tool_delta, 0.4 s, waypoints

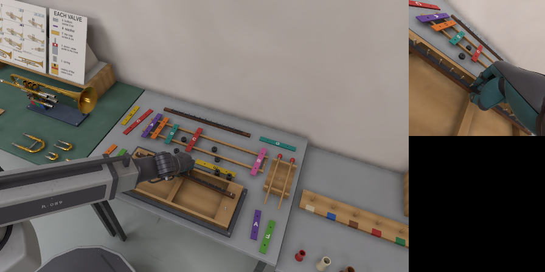R -88 949 618, 0 100 0, 44 0 90, 11, tips 15 35 121, 23 61 122, 6 60 123, -8 29 64, -17 31 56. Base. Camera 1000, 0 76 65, 100 -1 0

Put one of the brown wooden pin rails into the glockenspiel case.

R500500500500500500502t500499500i500501500m501501500r500500500l500500500 B500500500
